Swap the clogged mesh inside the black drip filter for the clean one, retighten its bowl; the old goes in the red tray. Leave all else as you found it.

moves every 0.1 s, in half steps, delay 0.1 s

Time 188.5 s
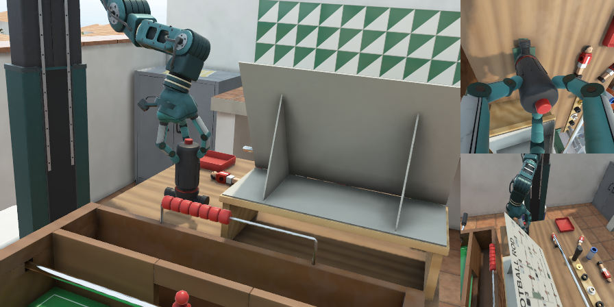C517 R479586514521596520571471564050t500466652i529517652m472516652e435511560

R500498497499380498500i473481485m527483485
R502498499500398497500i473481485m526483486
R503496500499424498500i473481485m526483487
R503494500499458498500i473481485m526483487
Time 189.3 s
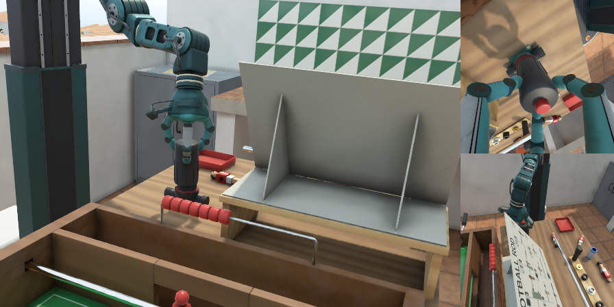C517 R479585514498596529493471595050t500466652i529517652m473516652e434512561

Ri473480486m526483487
Ri473480486m526483487
Ri473480486m526483487
Ri473480486m526483487
R501498502i473480486m526483487
Ri473480486m526483487
Ri474480486m526483487
Ri474480486m526483487
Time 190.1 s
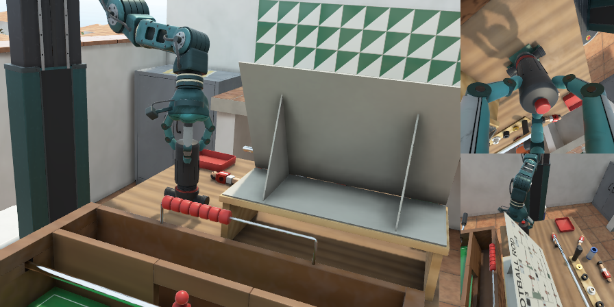C517 R479584514498596529493471595050t500466652i529517652m473516652e434512561

Ri474479486m525483487
R502488499498500501500i474479486m525483487
R503466500494500502500i474479486m525482487
R503440500494500502500i474479485m525482487
R500420503i474479485m525482487
R496408501i474479485m525483487
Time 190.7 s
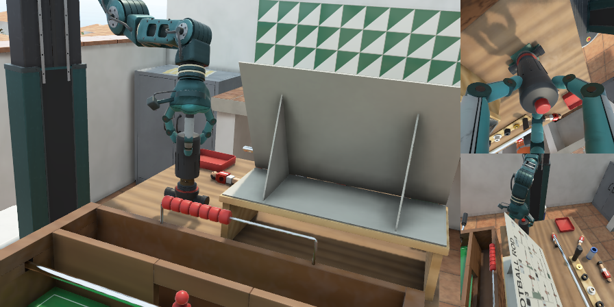C517 R479578513497596526494474596050t500466652i529517652m473516652e434514563

R490402498500500500500i474479485m525483487
R467416491i474479485m525483487
R434444481t500526489i474479485m525483487
R406470475i474479485m525483487
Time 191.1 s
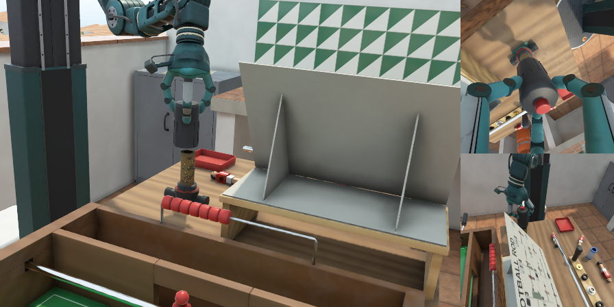C517 R477559513498597525494475597050t500466652i529517652m473516652e433514562

R395480471i474479485m525483487
R406490475i474479485m525483487
R428502481i474479485m524483487
R457506488i474479485m524483487
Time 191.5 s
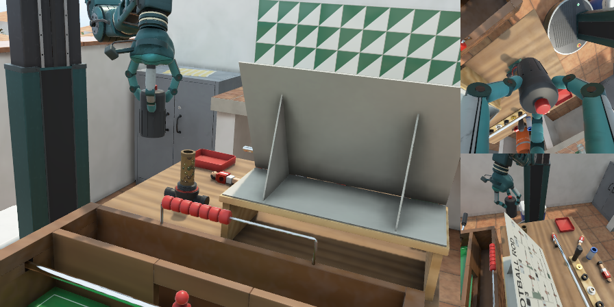C517 R457554508498597526494474596050t500466652i529517652m473516652e423519560

R481506495i474478485m524483487
Ri474478485m524483487
Ri474478485m524483487
Ri474478485m524483488
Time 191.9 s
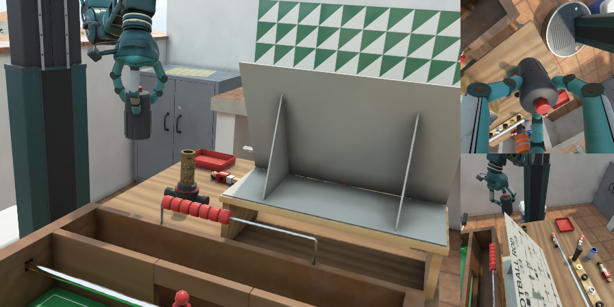C517 R451555506497597526494474596050t500466652i529517652m473516652e419520560

R500500500i474478485m524483488
R500508500i474478485m524483488e500510500
R500522500i474478485m524483488e500522500
R501536502i474478485m524483488e500536500
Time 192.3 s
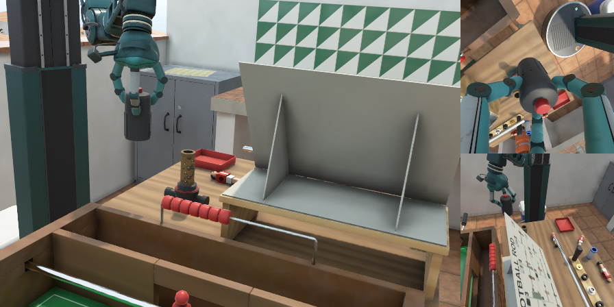C517 R451557506497597526494474596050t500466652i529517652m473516652e420521560

R502544499i474478485m524483488e500542500
R500554500i474478485m524483488e500548503
R500552500i474478485m523483488e498546501
R498546501i474478485m523483488e498544501
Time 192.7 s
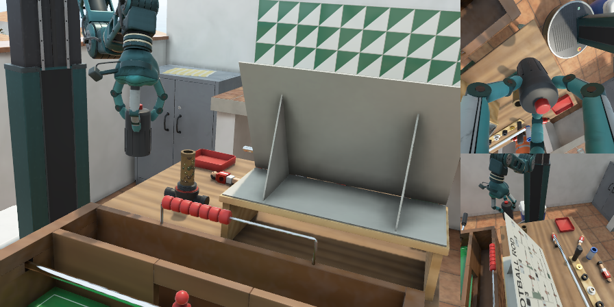C517 R451567506497597526494474596050t500466652i529517652m473516652e419529560

R500540500i474478485m523483488e500542500
R500542500i475478485m523483488e500544500
R500544500i475478485m523483488e500544500
R500544500i475478485m523483488e500544500
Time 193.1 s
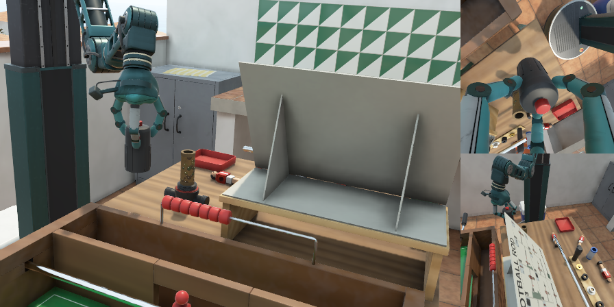C517 R451576506497597526494474596050t500466652i529517652m473516652e419539560

R500544500i475478485m523483488e500544500
R500544500i475478485m523483488e500544500
R500540500i475478485m523483488e500544500
R500542500i475477485m523483489e500544500
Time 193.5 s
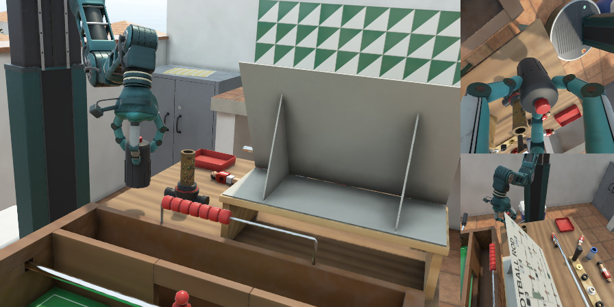C517 R451585506497597526494474596050t500466652i529517652m473516652e419548560

R500542500i475477485m523483489e500544500
R500544500i475477485m523483489e500544500
R500542500i475477485m523482488e500544500
R500538500i475477485m523482488e500544500
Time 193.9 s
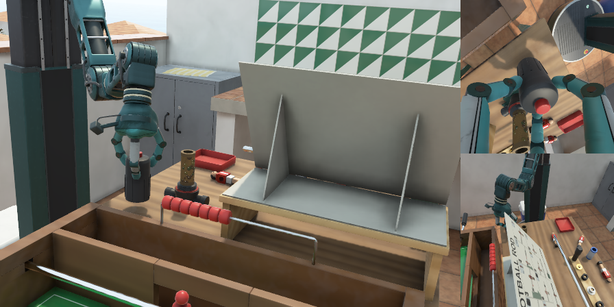C517 R451595506497597526494474596050t500466652i529517652m473516652e419557560

R500530500i475477485m523482488e503542497
R500520500i475477485m522482489e502528499
Ri475477485m522482489
R500500500i475477485m522482489
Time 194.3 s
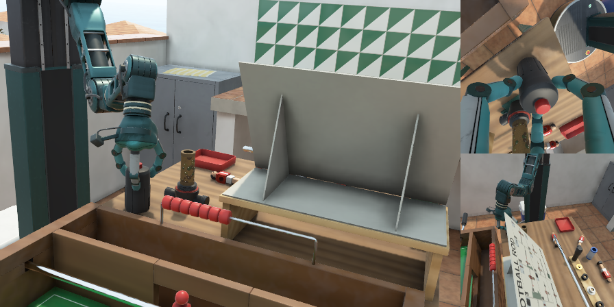C517 R451600506497597526494474596050t500466652i529517652m473516652e420565560

Ri475477485m522482489
Ri475477485m522482489
Ri475477485m522482489
Rt500519493i481485491m516487493
Rt500506498i494495498m505496498
Rt500499500i501500500m499500500
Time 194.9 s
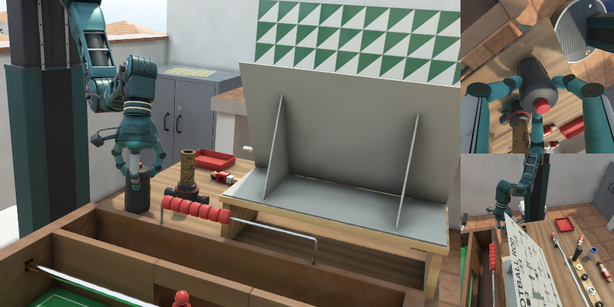C517 R451600506497597526494474596050t500466652i529517652m472516652e420565560

Rt500499500
Rt500499500i501501500m499501500
Rt500498500i501501500m498501500
Rt500495500i504503500m494504500
Rt500494500i505503500
Rt500497500i503502500
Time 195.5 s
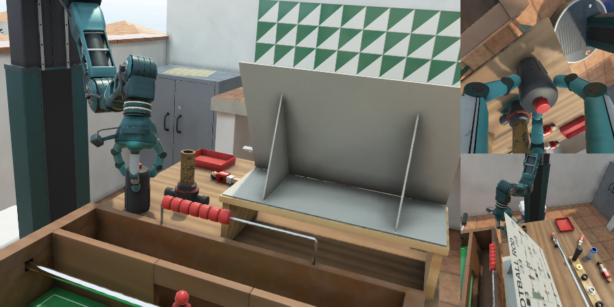C517 R451600506497597526494474596058t500461653i533519652m469518652e420565560

hold
Rt500501500
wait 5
R500492500
R500466500
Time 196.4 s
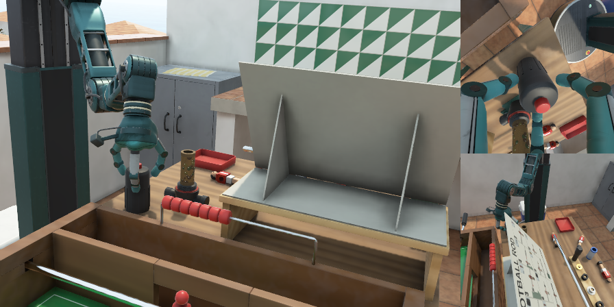C517 R451600506497597526494474596066t500459653i536521652m465520652e420565560

R503436503499500498500
R511416507489502493500
R524414514477504485500
R541434526463508473500
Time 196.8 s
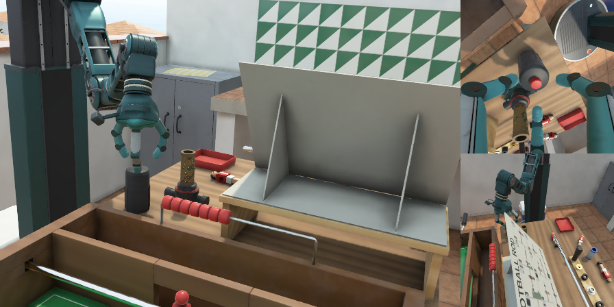C517 R453586506501598521494480598066t500459653i536521652m465520652e421563558

R553460534451510465500
R560478539443512461500
R563482537442512459500
R563490537443512458500
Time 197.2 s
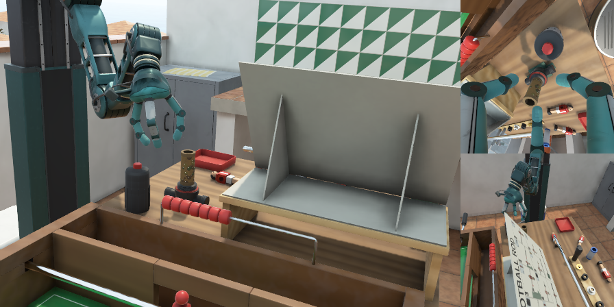C517 R464578512526595484501516599066t500459653i536521652m465520652e420571571

R559502532449510462500
R543530519464506475500
R527552504480504488500
R516564495492502493500
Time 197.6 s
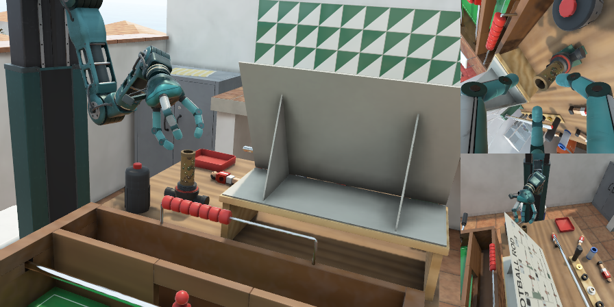C517 R475580517543578455513544589066t500459653i536521652m465520652e412581590

R511560494
R505556493
R503548495
R503530497
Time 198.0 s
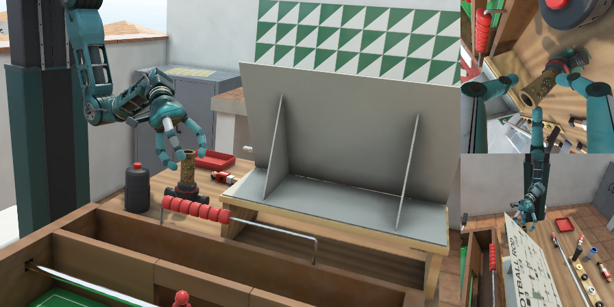C517 R477592515544576453515545588066t500459653i536521652m465520652e407583594

hold
hold
Rt500501500
Rt500506500i495497500m505497500
Rt500512500i490494500m510494500
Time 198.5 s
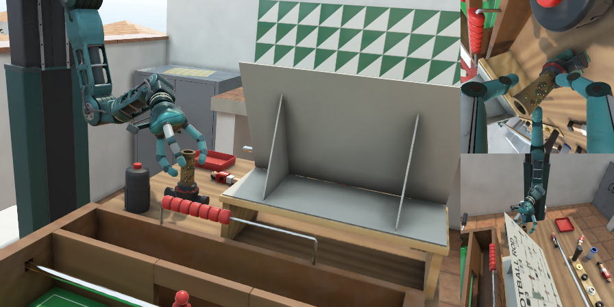C517 R478594515544576453515545588066t500459653i536521652m465520652e406583595

Rt500512500m510494500
Rt500512500i490494500m510494500
Rt500511500i490494500m510494500
Rt500505500m504498500
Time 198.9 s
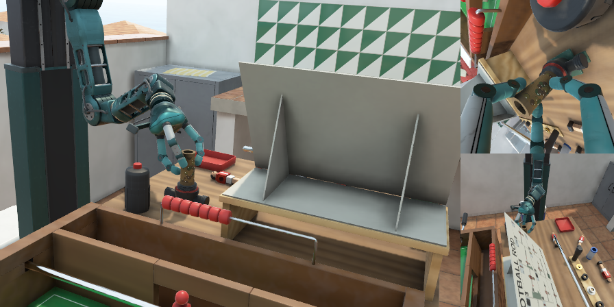C517 R478594515544576453515545588039t500473653i525514652m476514652e406583595

Rt500501500i496498500m501500500
Rt500504498i498499498m504498498
Rt500508497i494497497m509495496
Rm510494496
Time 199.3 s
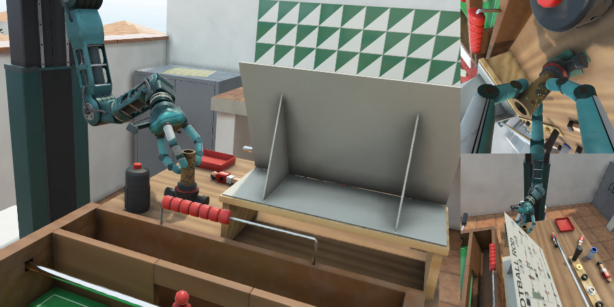C517 R478594515544576453515545588034t500476653i521512652m477513653e406583595

R500482500i494496497
R500456500i493496497
R505444519498494501500t500507497m510494496
R509456552500486503500t500508497i494497498m511493496
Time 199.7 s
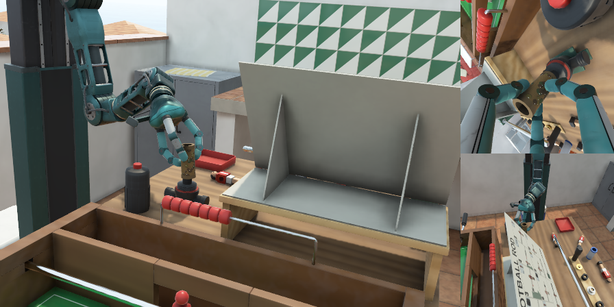C517 R478588515545576453515545588030t500477652i519511651m478513652e408583594

R511476581501480504500i496498499
R514496597501478504500
R515510606501474504500t500509496i495497498m511492494
R517514607500474503500m511492494
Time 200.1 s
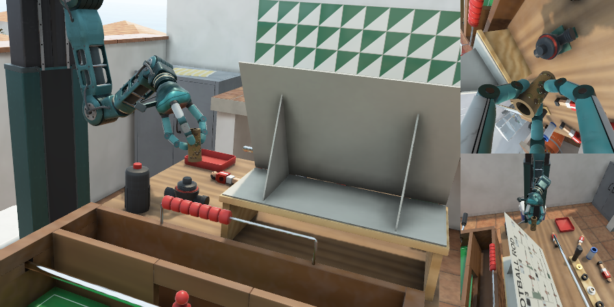C517 R480585532548578460501546589030t500477652i518511651m478513653e406584598

R515514606500474503500m511492494
R517514604503472503500m510492495
R517514604504472505500m510492495
R518512606504472505500m510492495
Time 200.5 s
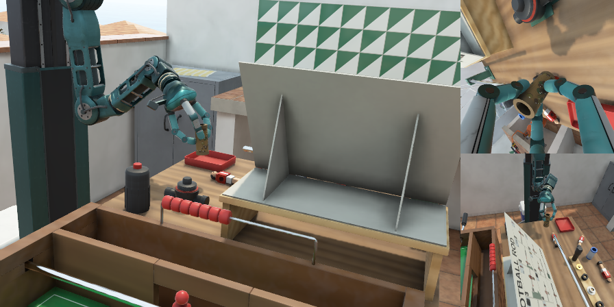C517 R484587555553579470483545587029t500477652i518510651m478512652e398585605

R517512607505472506500i495498498m510492495
R517514607508472509500i495498498m510491495
R519514603507472512500i495498498m510491495
R520516602507472512500i495498498m510491495
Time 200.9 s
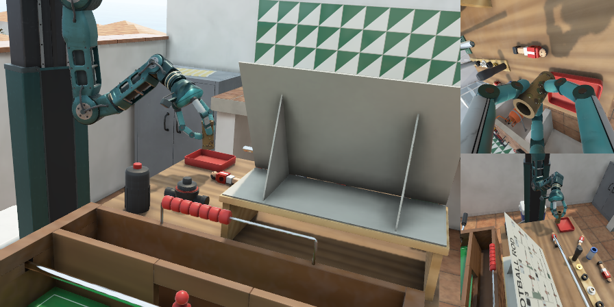C517 R487590577553583482463541583029t500477652i518510651m478512652e394586607

R514530581506478511500i495498498m510491495
R507548551505486506500i495498498m510491495
R502544522503494503500i495498498m510491495
R501522504i495498498m510491495
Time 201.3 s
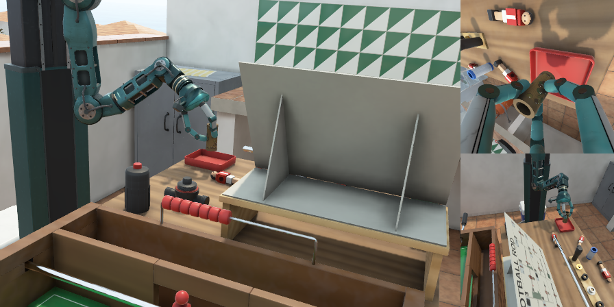C517 R489598592550586492450536579029t500477652i518510651m478512652e395586608

R500504500i496498498m510491495
Rm510490495
Rt499509497i496499499m510490495
R500514500501500502500t499509497i496499499m510490495
R500538500t499509497i496499499m510490495
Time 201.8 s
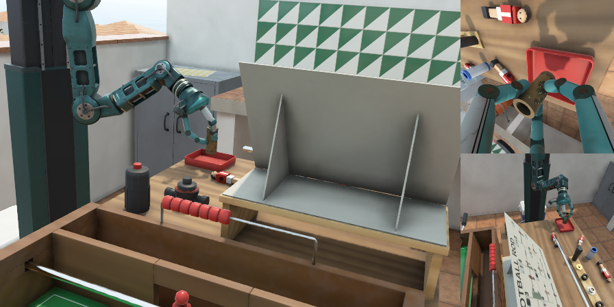C517 R489599592550586492450536579029t500477652i518511651m478512652e393586608

R500546500t499508497i498500500m508491496
R500538500t499506498i500501500m506492497
R500522500i499501500m507492496
Rt499507497i499501500m508491496
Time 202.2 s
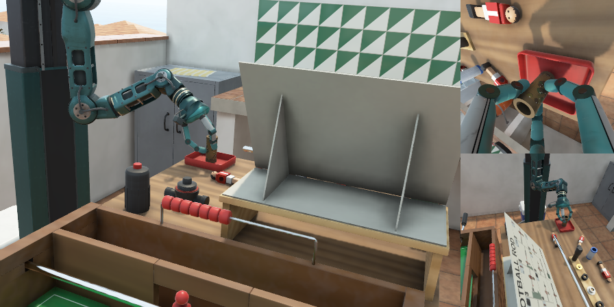C517 R490607592549587493450535579030t500477652i519511652m478513652e391586608

Ri499500500m508491496
Ri499500500m508491496
Ri499500499m508491496
Ri499500499m508491496
Rt500505498i499500500m506494497
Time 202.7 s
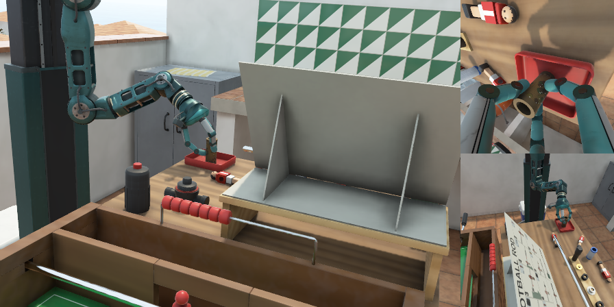C517 R489608592549587493450535579030t500477652i519511651m478512652e390586608

Rt500501499m502498499
Rt500499500i501500500m499500500
Rt500499500i502501500m499501500
Rt500498500m498501500
Rt500498500i503502500m498501500
Rt500493500i506503501m495503500
Rt500490500i509505501m492504500
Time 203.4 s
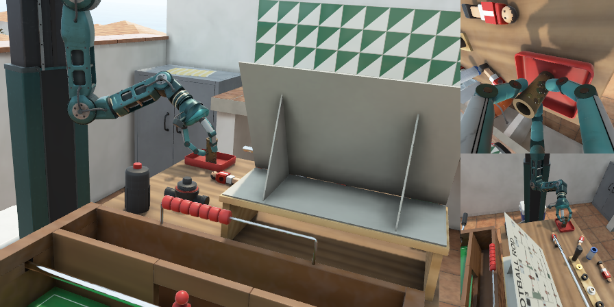C517 R489608592549587493450535579035t500474652i521512651m476514652e390586608

Ri508505501m494503500
hold
hold
hold
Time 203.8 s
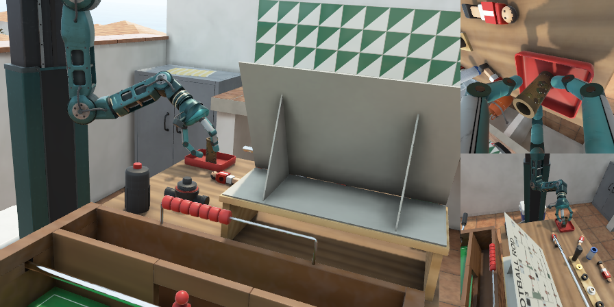C517 R489608592549587493450535579054t500464652i530517652m470518652e390586608

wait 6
R500492500
R500464500
R504432499
R512410496499500498500
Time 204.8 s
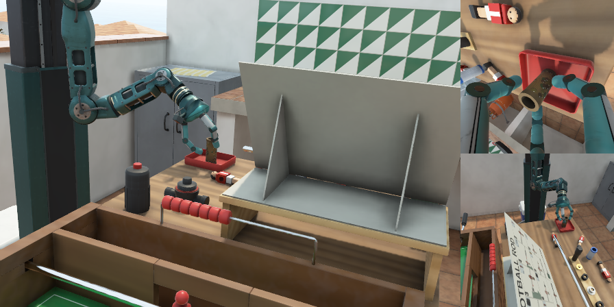C517 R489603592549587492450535579054t500464652i530517653m469518652e391586608

R528410493498500494500
R562442484498502488500
R592476475497502484500
R609494469496502483500
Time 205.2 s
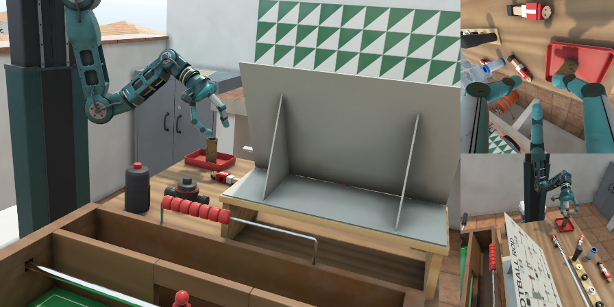C517 R499588590554584491453539579054t500464652i530517653m469518652e403585608

R611498470496502483500
R610498471499502486500
R610498471500502490500
R610496471
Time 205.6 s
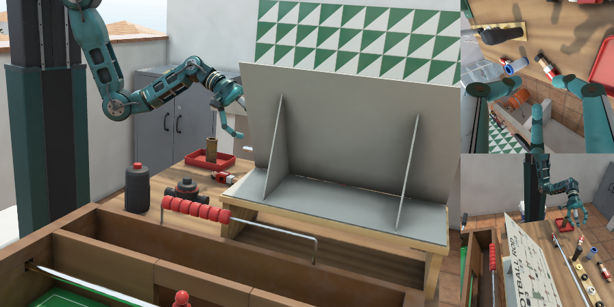C517 R522587584562578489458545579054t500464652i530517653m469518652e418581607

R611496470500502497500
R611496470499504498500
R604502473
R577522481
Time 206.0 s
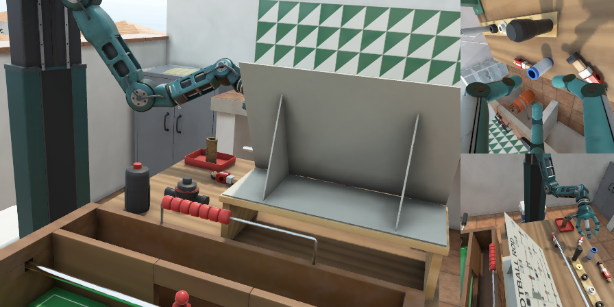C517 R545586577563577488460545579054t500464652i530517653m469518652e437572604

R547538488
R519530495
hold
hold
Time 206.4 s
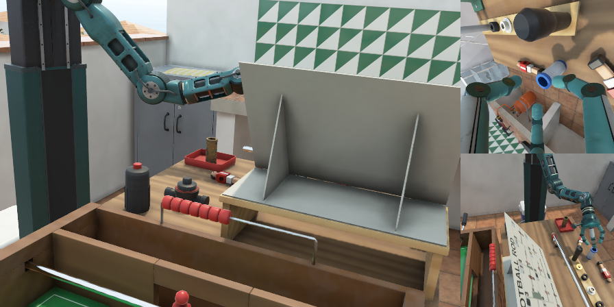C517 R554592575563577487460546579054t500464652i530517653m469518652e445566603

hold
R500502500
hold
R504518502502500499500
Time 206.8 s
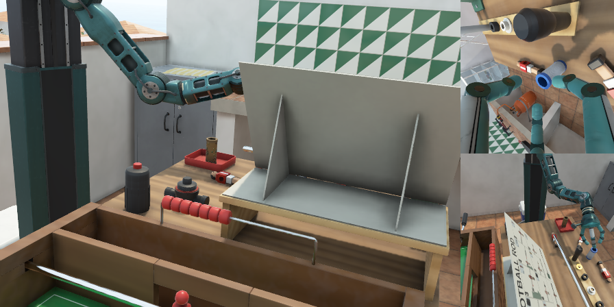C517 R553592575563577487460546579054t500464652i530517653m469518652e445566603

R510540502
R512556503
R513558500
R512554498
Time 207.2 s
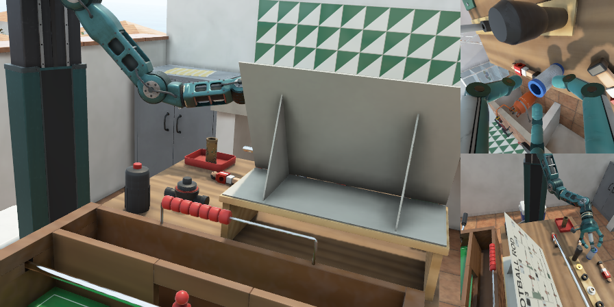C517 R555600576563577488460545580054t500464652i530517653m469518652e446565603

R510550497
R506536498
R503516500
hold
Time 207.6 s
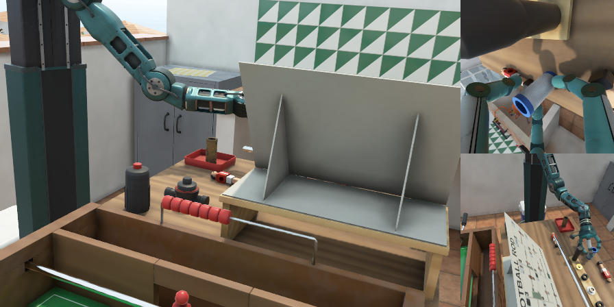C517 R557609575563576488460546580054t500464652i530517653m469518652e449563602

R498500501
Rt500501500i499500500
Rt500506500i495497500m505497500
Rt500512500i490494500m510494500
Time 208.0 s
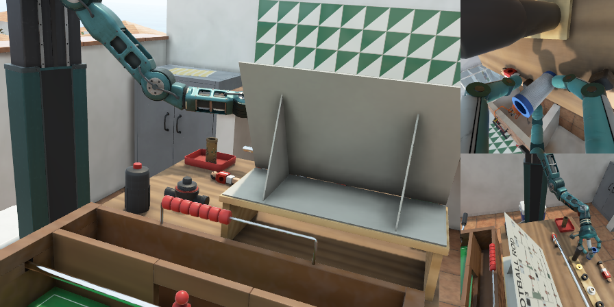C517 R557609575563576488460546580054t500465652i530517653m469518652e449563602

Rt500512500i490494500m510494500
Rt500505500i496498500m505497500
Rt500503499i495497498m505497498
Rt500506497i491495496m509495496
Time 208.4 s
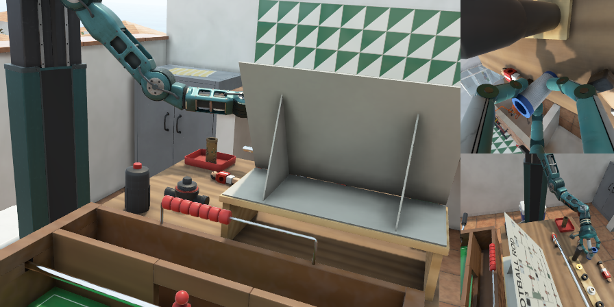C517 R557609575563576488460546580036t500475653i522513653m477513653e449563602

Rt500508496i489494495m511494495
Ri491495496
R500484500
R500456500i494496497
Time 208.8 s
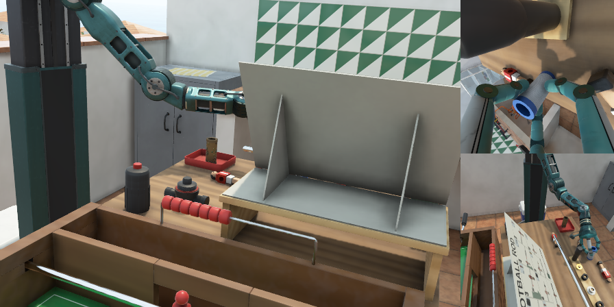C517 R557609575563576488460546580030t500477651i519511651m478513652e449563602

R502434499i495497498m510494495
R500426500
R500422500
R500418500
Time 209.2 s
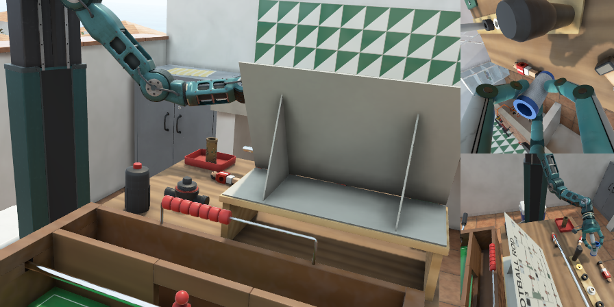C517 R557596575563576488460546580030t500477651i518510651m478512652e448563602

R493410495501502502500
R484400487503504500500
R465406472502508499500m509493496
R441428455502512499500m509493496
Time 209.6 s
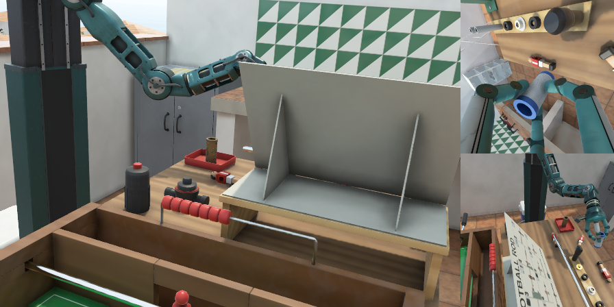C517 R555576574563576487462545581030t500477651i518510651m478512652e449562602

R424458443502516499500m509493496
R415482435502518499500i495498498m509493496
R409496432501520502500m509492495
R408498430501520502500m509492495
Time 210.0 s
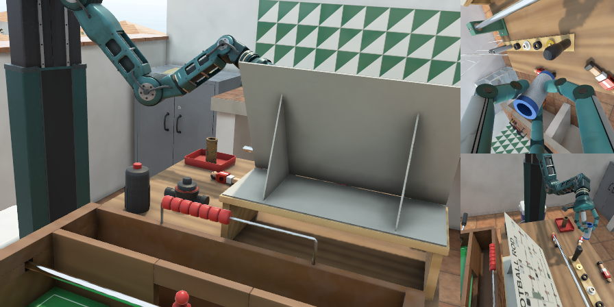C517 R539568562562576481472544585030t500477651i518510651m478512652e444566598

R409498432500522500500i495498498m509492495
R409500432500522500500i495498498m509492496
R411498430501522502500i495498498m509492496
R410498429504520505500i495498498m509492495
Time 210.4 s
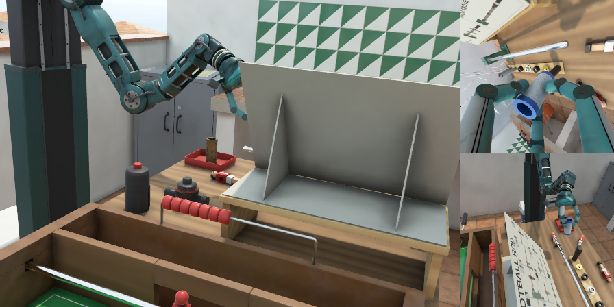C517 R520568547559576473485544589030t500477651i518510651m479512652e435572595

R411498430503520507500i495498498m509492495
R411498430502522509500i495498498m509491495
R412496432503522510500i496498498m509491495
R412496432506522511500m509491495
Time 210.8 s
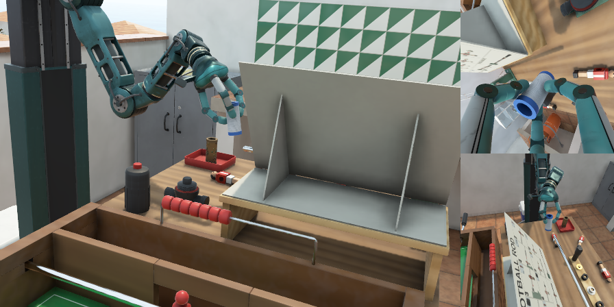C517 R501567533551579466496541591030t500477651i518510651m479512651e429574590

R412500432507522512500m509491495
R413508434508520514500m509491495
R428534445507516512500m509491495
R450568460505512509500t500505499i498499500m508492496
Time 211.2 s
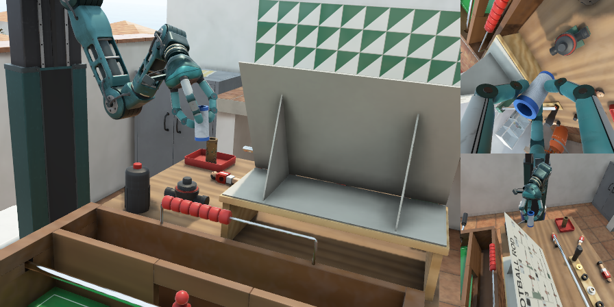C517 R483568519539585464506536593030t500477651i518511651m479512651e426574583

R472586478502508506500t500504499i499500500m507492496
R489578493i500501500m506493497
R497552500i499500499m505494497
Rm504494498
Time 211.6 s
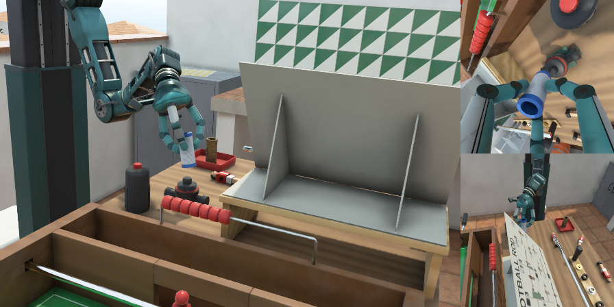C517 R477584515534587464509535593029t500477651i520511651m480512651e418578585

R500504500i498499500m504494498
Rm504494498
Rm504494498
R503504500505500506500m504494497
